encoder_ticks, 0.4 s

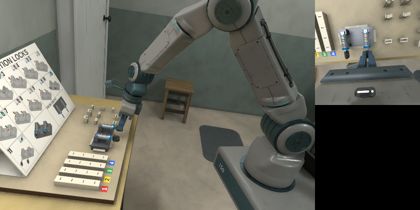R joints 10 35 -30 113 46 30 -59, 499 -263 895, 23 -5 -97, -21 -98 0, 6. Torso joints 519. Base. Camera 572 464 1390, -23 -85 -47, -97 19 14
2157,2443,1712,3337,2569,2391,1371,6,519,0,0,2048

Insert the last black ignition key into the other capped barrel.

2159,2447,1715,3331,2572,2390,1372,0,519,0,0,2048
